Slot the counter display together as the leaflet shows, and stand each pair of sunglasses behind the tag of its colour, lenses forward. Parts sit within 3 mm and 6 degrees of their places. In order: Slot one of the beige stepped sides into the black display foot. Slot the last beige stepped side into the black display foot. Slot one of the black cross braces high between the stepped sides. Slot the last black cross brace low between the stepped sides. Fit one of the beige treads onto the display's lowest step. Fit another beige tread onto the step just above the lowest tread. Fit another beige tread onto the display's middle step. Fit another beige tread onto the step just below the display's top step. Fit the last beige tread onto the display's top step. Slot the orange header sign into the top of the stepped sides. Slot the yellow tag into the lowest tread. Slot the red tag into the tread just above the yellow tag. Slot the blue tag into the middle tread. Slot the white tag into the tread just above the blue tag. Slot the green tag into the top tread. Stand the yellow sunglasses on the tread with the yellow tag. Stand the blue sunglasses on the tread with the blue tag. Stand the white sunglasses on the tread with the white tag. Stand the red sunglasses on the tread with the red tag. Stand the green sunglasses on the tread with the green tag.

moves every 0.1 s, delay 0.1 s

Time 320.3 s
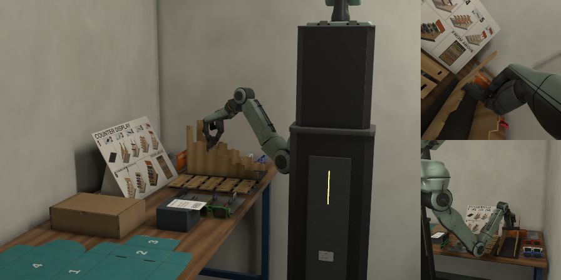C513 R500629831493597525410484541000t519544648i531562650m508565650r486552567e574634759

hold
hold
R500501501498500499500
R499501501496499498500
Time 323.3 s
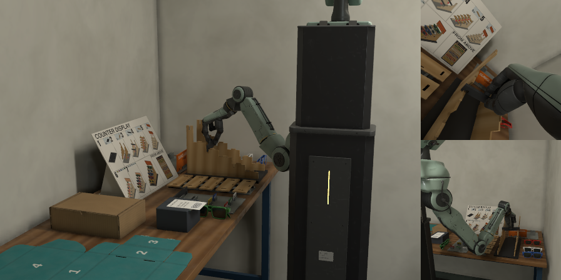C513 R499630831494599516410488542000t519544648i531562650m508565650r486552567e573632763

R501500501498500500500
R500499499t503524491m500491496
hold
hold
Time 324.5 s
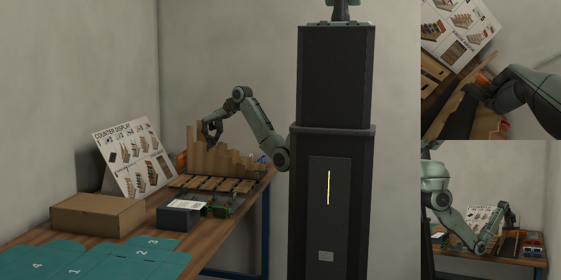C513 R499629831496598521410487541000t519544648i531562650m509565650r486552567e573633761

hold
hold
R501500501499501500500
R502501501498502501500
R501501501498501501500
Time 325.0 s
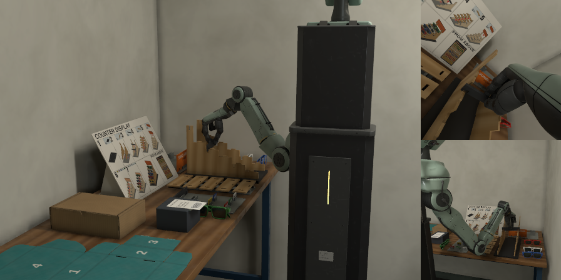C513 R500630831496598520410488542000t519544648i531562650m509565650r486552567e573633761

R501501501498500501500
R501501501496500501500
R501501502494500502500
hold
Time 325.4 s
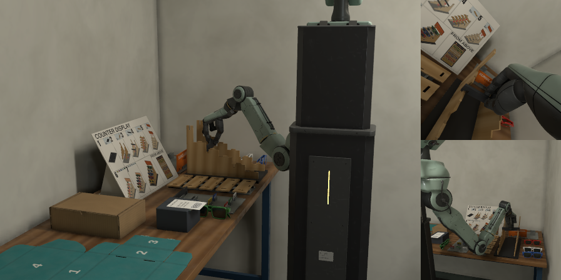C513 R500630831494599514411488544000t519544648i531562650m509565650r486552567e573632763

R500501501498500500500
R500501500499500500500
hold
hold
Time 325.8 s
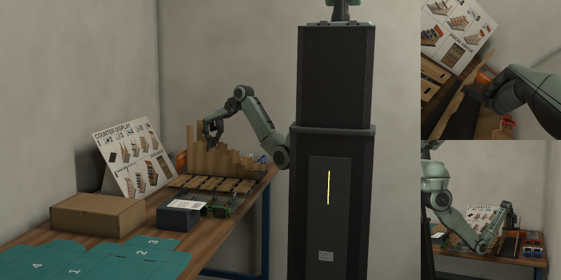C513 R500630831493599512411489544000t519544648i531562650m509565650r486552567e573632763

R500501499502500499500
R500500499504500498500
R499500499505500498500
R499500499505500499500
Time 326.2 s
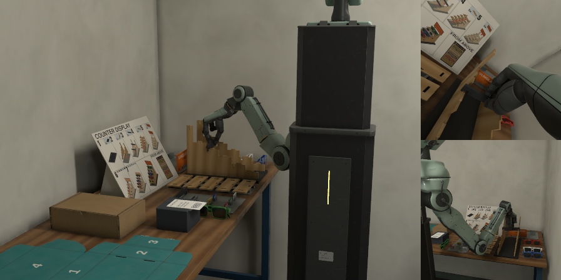C513 R500630831495598517411488543000t519544648i531562650m509565650r486552567e573632762

hold
hold
hold
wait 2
R500499499501500499500
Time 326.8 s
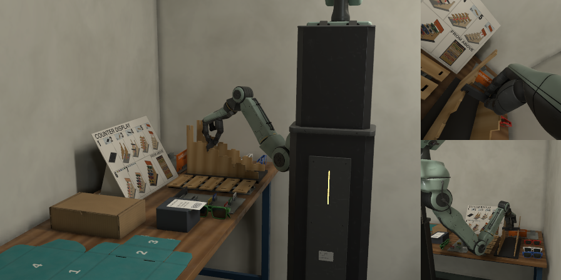C513 R500630831496598519411487543000t519544648i531562650m509565650r486552567e573633761

R499499498
hold
R500501500499500501500
R501501502496500502500t504524491
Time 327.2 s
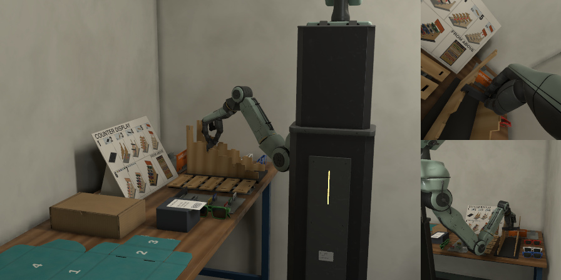C513 R499630831496598520411488543000t519544648i531562650m509565650r486552567e573633761

R501501502494500502500
R501500502495500502500
hold
R500500500
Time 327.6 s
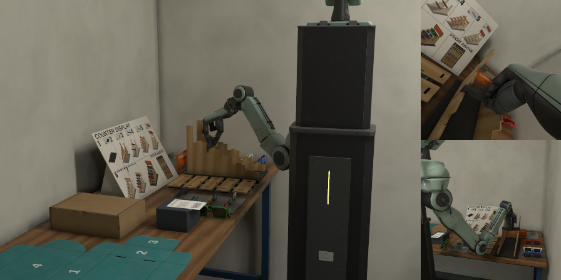C513 R500630831493599513411488544000t519544648i531562650m509565650r486552567e573632763

hold
hold
hold
R500500499502500499500
R500499498504500498500
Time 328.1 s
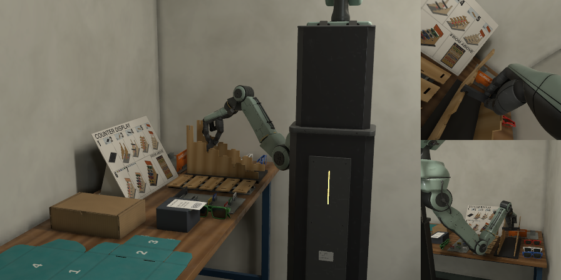C513 R500630831494599514411488544000t519544648i531562650m509565650r486552567e573632763

R499499498505500498500
R499499499505500499500
R500500499503500499500
hold
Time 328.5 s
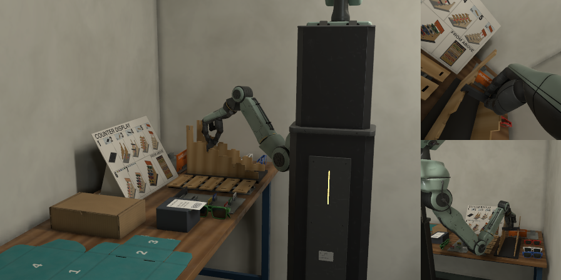C513 R499630831496598520411487543000t519544648i531562650m509565650r486552567e573633761

hold
hold
R500500500
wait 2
R500500501
R501500501
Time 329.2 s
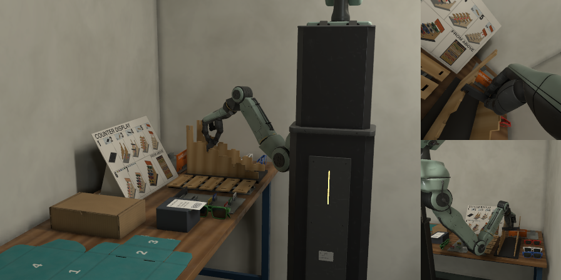C513 R499630831497598521411488543000t519544648i531562650m509565650r486552567e573633761

R501500501499499501500
R501501501
R501501502496500501500
R501500502493500502500
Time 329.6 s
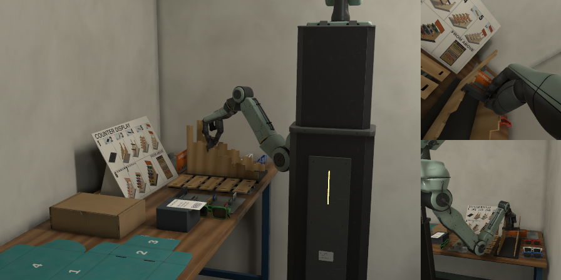C513 R500630831495598517410488543000t519544648i531562650m509565650r486552567e573632762

R501500502495500502500
hold
Rt505524491m498490495
hold
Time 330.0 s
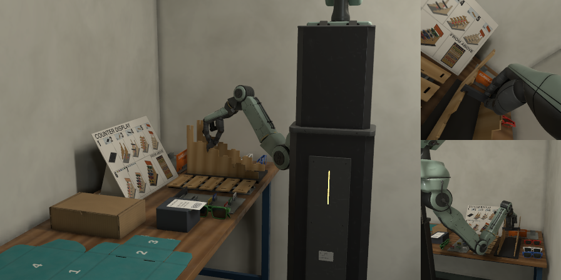C513 R500630831493599513411488543000t519544648i531562650m508565650r486552567e573632763

hold
R500499500502500499500
R499499499504500498500
R499499499505500498500
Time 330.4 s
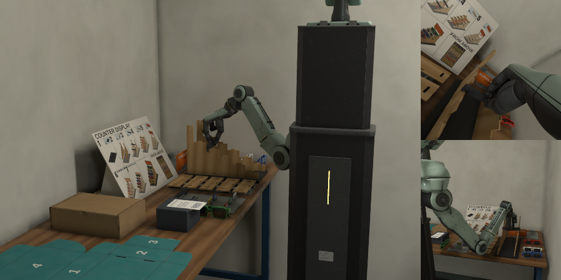C513 R500630832495599515410488543000t519544648i531562650m507565650r486552567e573632763

R500499499505500499500
hold
hold
hold
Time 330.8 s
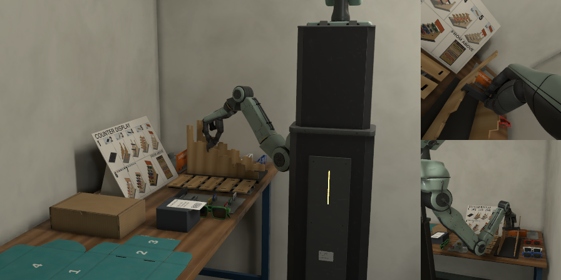C513 R500629831496598520410487542000t519544648i531562650m507565650r486552567e573633761

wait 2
R499500499
R499500497499499500500
R499501498
R500501500498500500500
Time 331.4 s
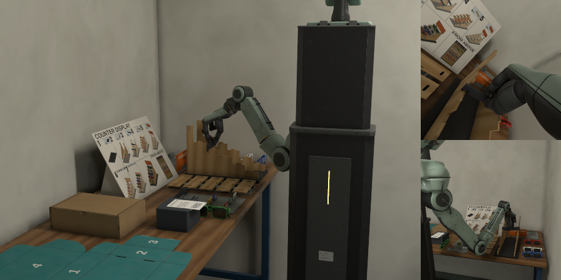C513 R500630831496598519410488542000t519544648i531562650m507565650r486552567e573632761

R500501501496500501500
R501501502494500502500
R501500502495500502500
hold
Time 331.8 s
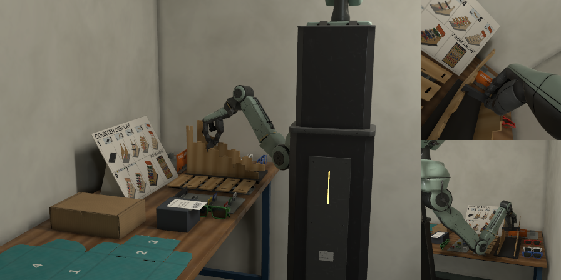C513 R500630831494599512410489542000t519544648i531562650m507565650r486552567e573631764

hold
hold
hold
R500500499502500499500
R499500498504500499500
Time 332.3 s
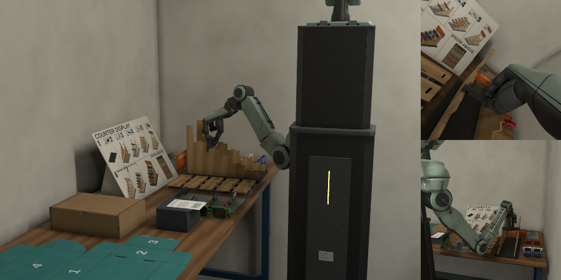C513 R500630831494599512410489542000t519544648i531562650m507565650r486552567e573631763

R499499498505500499500
R500499498505500498500
hold
hold
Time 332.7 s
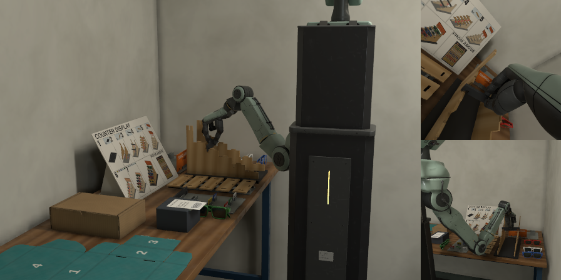C513 R499630830496598519410488541000t519544648i531562650m507565650r486552567e573632761

hold
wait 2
R500500502
R501500503500499500500
R501500503499499500500
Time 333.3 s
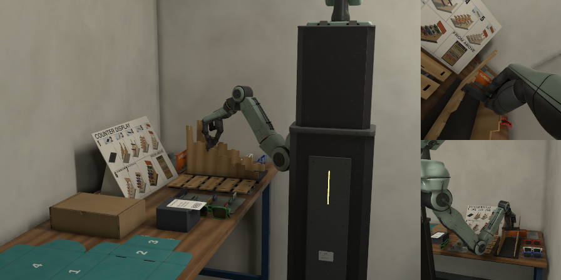C513 R499630831496598519410488541000t519544648i531562650m507565650r486552567e573632762

R500501502498500501500
R500501502496500502500
R501501502494500502500
hold
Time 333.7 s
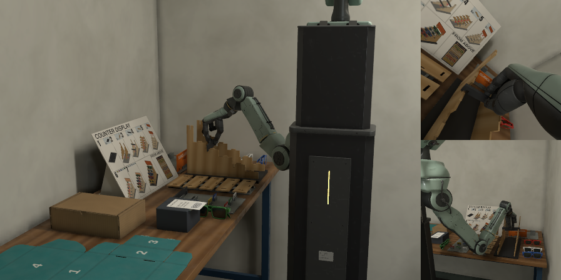C513 R499630831494599515410488541000t519544648i531562650m507565650r486552567e573632763

R501500500498500500500
hold
R500500500
R500500500
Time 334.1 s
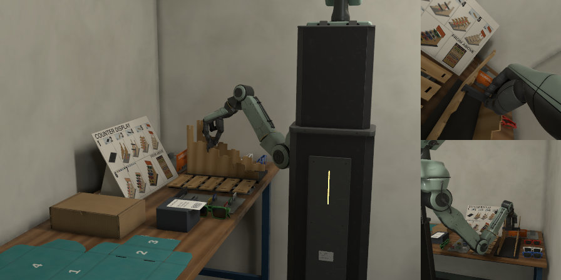C513 R500630832494599511410490541000t519544648i531562650m507565650r486552567e573631765

hold
hold
R499503497t504524490
R499506495
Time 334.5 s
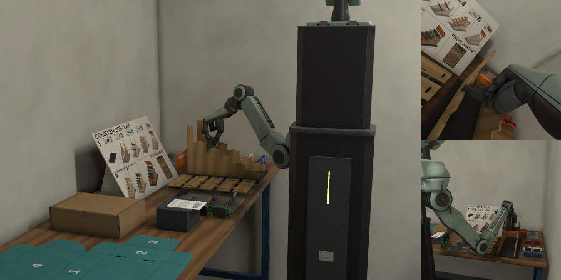C513 R500630831494599511410490542000t519544648i531562650m507565650r486552567e573631764

R499506496500501499500
R499504498501501499500
R500503499503500499500
R500503499503500499500
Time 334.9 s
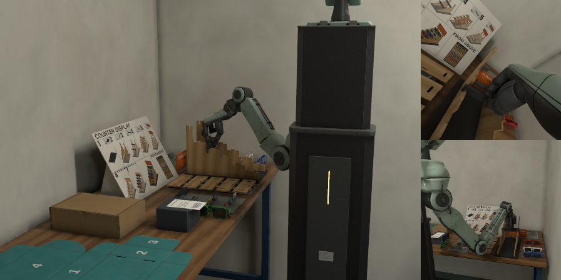C513 R499632830495599513410490542000t519544648i531562650m507565650r486552567e573632762

R500502500502500499500
R500502500
hold
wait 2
R500500499498500501500
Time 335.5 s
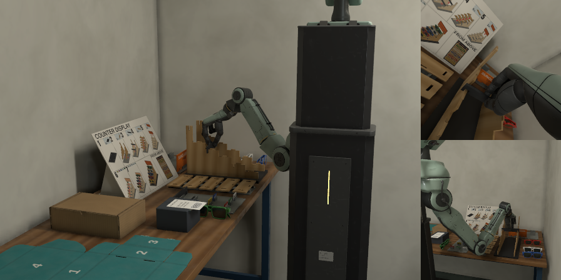C513 R499632830496599515410490542000t519544648i531562650m507565650r486552567e573632762

R500499498496500501500
R500499499497500501500
R500499500
hold
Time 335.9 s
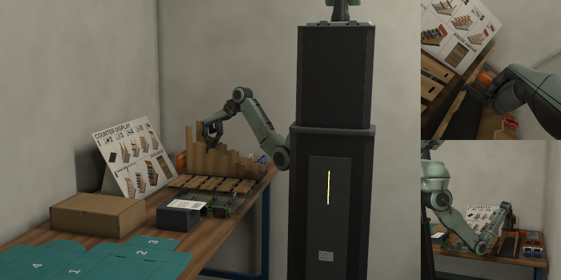C513 R499632829494599511410490542000t519544648i531562650m507565650r486552567e573632762

hold
hold
R500499499499500501500
R500499497498500502500
hold
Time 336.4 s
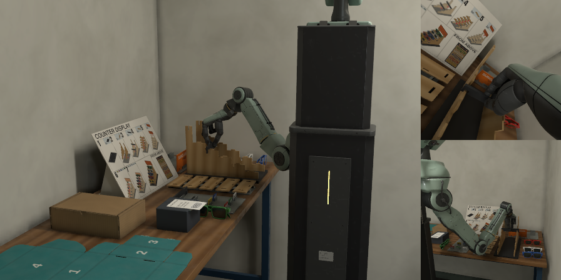C513 R499632829494599510410490542000t519544648i531562650m507565650r486552567e573632762

R499500498501500500500
R499501498502500499500
R500502498503500499500
hold
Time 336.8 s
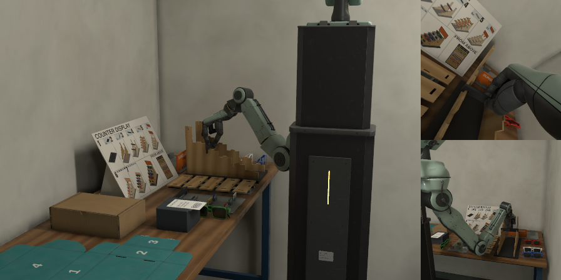C513 R499632829493599511410489542000t519544648i531562650m507565650r486552567e574633761

R500502500501500499500
hold
R500501500t504523491i496484493
hold
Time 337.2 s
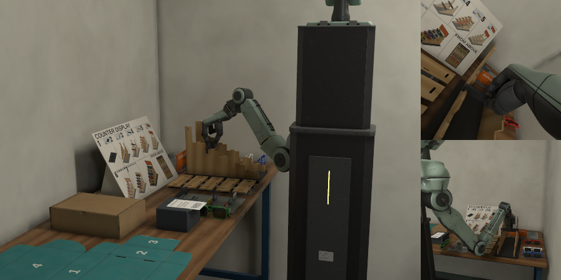C513 R499632828494599513410489542000t519544648i531562650m507565650r486552567e574633761

hold
R500500500498500501500
R500499499496500502500
R500499499497500501500
hold
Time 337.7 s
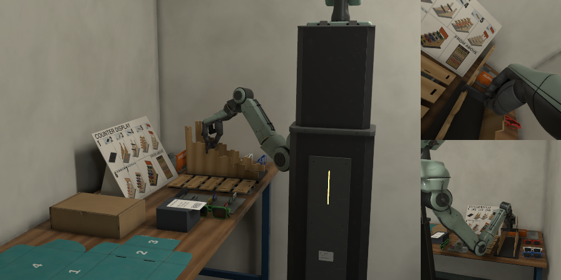C513 R499632828492599509410489542000t519544648i531562650m507565650r486552567e574633762

hold
hold
hold
R500499500498500501500
hold
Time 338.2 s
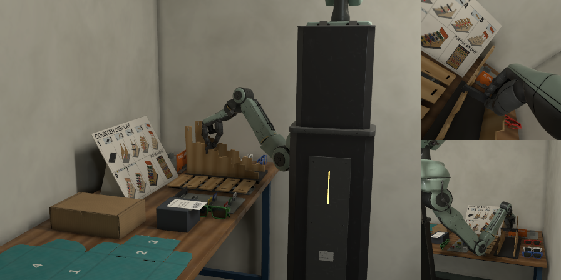C513 R499632828492599508410489543000t519544648i531562650m507565650r486552567e574632762

hold
R500500500501500500500
R500501499502500499500
R500501498503500499500
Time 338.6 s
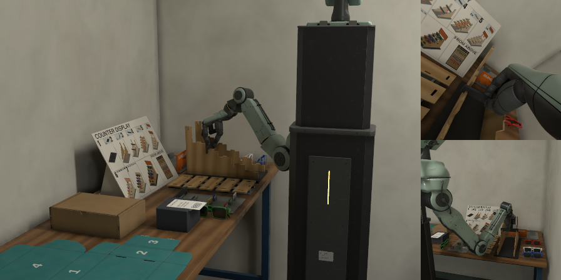C513 R499632828492599509410489543000t519544648i531562650m507565650r486552567e574632762

R500501499502500499500
hold
hold
R500501499
hold
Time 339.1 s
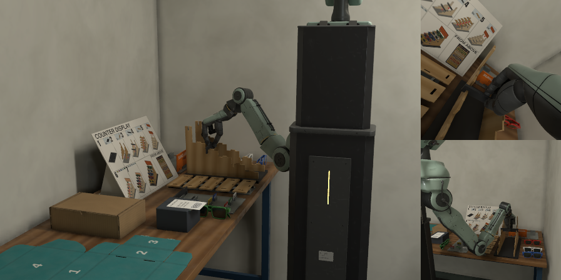C513 R499633828493599511410489543000t519544648i531562650m507565650r486552567e574633761

hold
hold
R500499501498500501500
R501498501496500501500
R501498501497500501500
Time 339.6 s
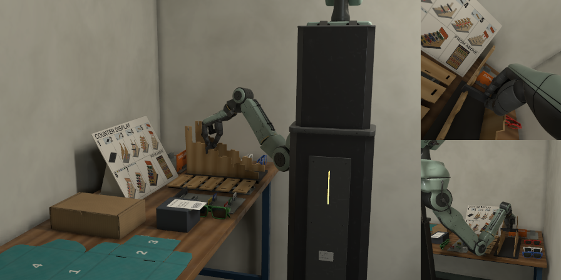C513 R499633828492599508410490543000t519544648i531562650m507565650r486552567e574632762

hold
hold
hold
hold
R500499500499500500500
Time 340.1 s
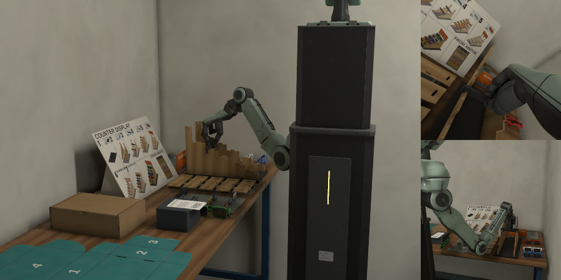C513 R499632828492599507410490543000t519544648i531562650m507565650r486552567e574632763

R500499501498500500500t505524491i495483492m500491496
hold
R500500500501500500500
R500501499503500499500
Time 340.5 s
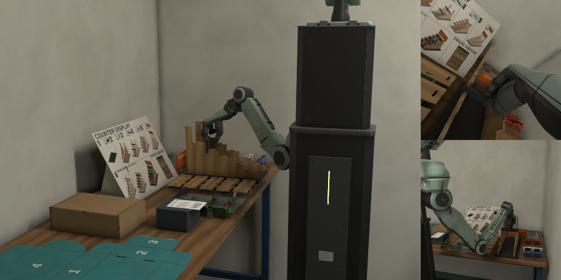C513 R499632828492600506410490543000t520544648i532561650m508565650r486552567e573632763

R500501498503500499500
R500501498502500499500
R500501500
hold
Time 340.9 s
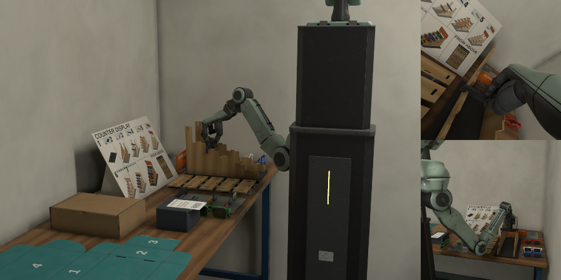C513 R498633828493599510410490543000t520544648i532561650m508565650r486552567e573632762

hold
hold
R501499501497500501500
R501498501495500502500
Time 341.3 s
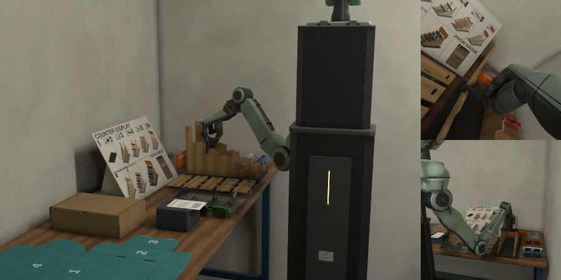C513 R498633828493599509410490543000t520544648i532561650m508565650r486552567e573632762

hold
hold
hold
R500499500
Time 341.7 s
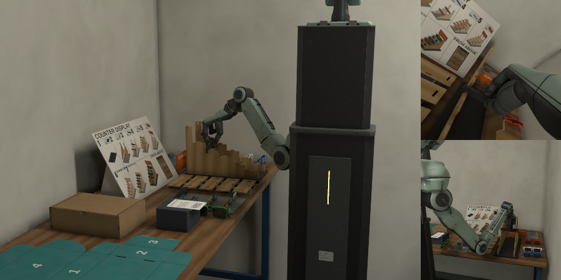C513 R499632828492600505410490543000t520544648i532561650m508565650r486552567e574632763

hold
hold
R500499501
R500500501500500499500
R500500501501500499500
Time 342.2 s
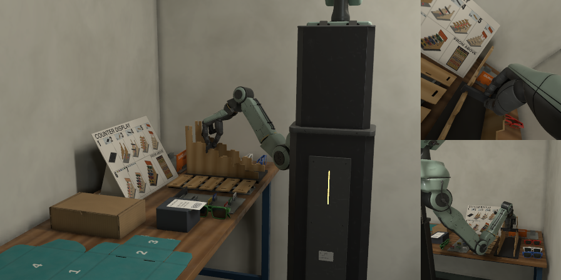C513 R499632828492600505410490543000t520544648i532561650m508565650r486552567e573632763

hold
R499501499503500499500
R499502498504500499500
hold
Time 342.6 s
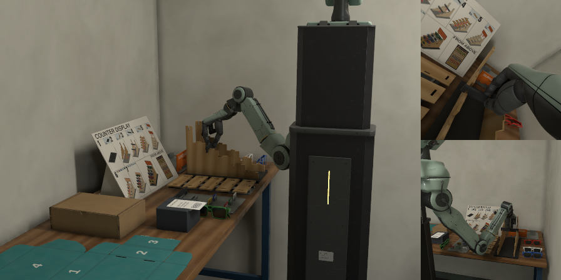C513 R499632829493599508410490543000t520544648i532561650m508565650r486552567e573632763

hold
hold
hold
hold
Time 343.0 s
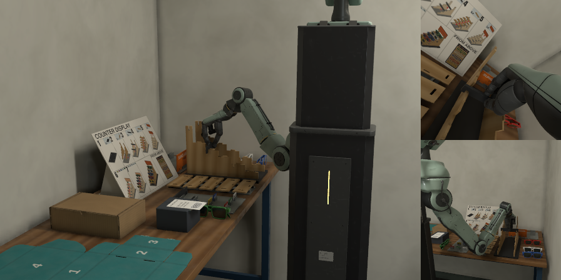C513 R498633828494599510410490543000t520544648i532561650m508565650r486552567e573632762

R500500501498500501500
R501498502496500501500
R501498502497500501500
hold
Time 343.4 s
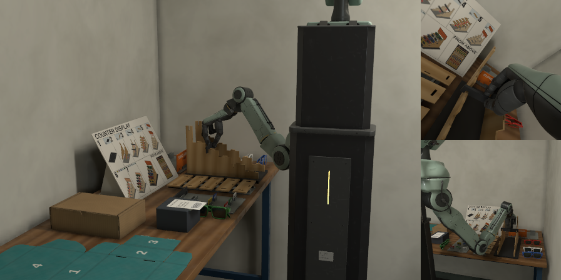C513 R499632829493600506411491544000t520544648i532561650m508565650r486552567e573632764

R500499500
hold
hold
R501499501
R501500501501500501500
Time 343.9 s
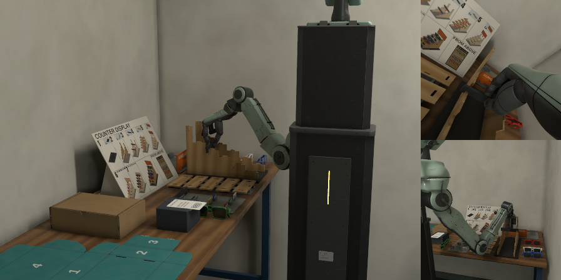C513 R499632829492600506411491544000t520544648i532561650m508565650r486552567e573631764

R501500501
hold
hold
hold
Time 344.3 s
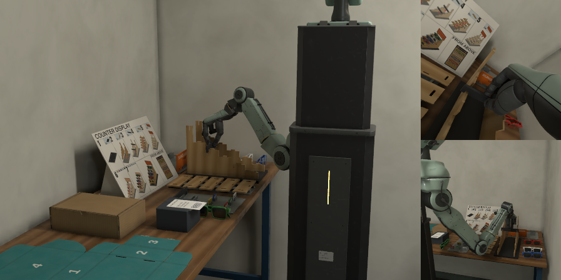C513 R499632829491599507411489544000t520544648i532561650m508565650r486552567e574632763

R500500500
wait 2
R500499501502500499500
R501498502503500499500
hold
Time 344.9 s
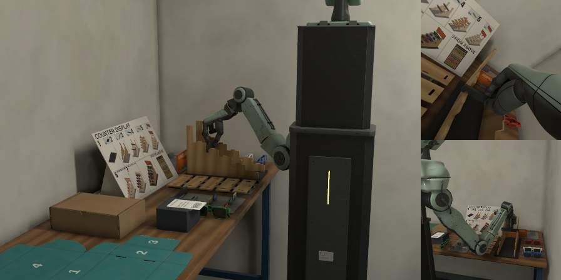C513 R499632830493599509411489543000t520544648i532561650m508565650r486552567e574632763

hold
hold
hold
hold
R501500502501500500500
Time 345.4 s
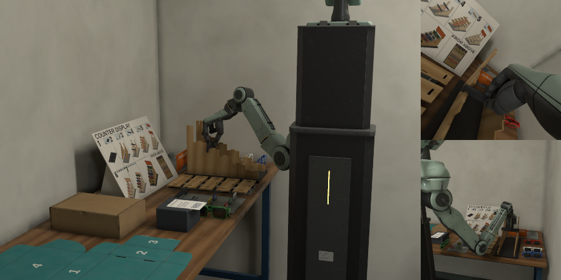C513 R499632830492599509411489544000t520544648i532561650m508565650r486552567e574632763

R502500503
R501500502501500500500
hold
hold
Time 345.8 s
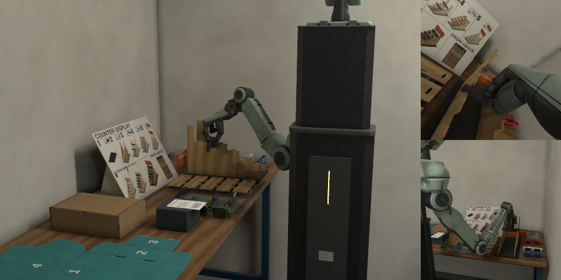C513 R499632831492599511411488543000t520544648i532561650m508565650r486552567e574632763

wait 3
R501500500501500499500
hold
hold
R501500501
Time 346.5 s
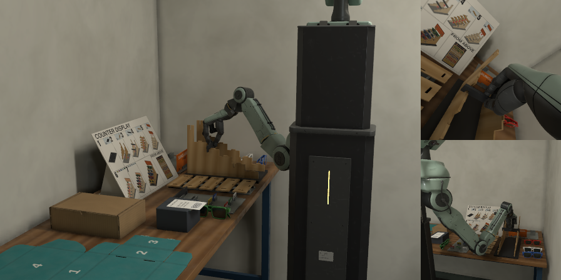C513 R500632831493599511411489543000t520544648i532561650m508565650r486552567e574632763

hold
hold
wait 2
R500500501
R501500502501501499500
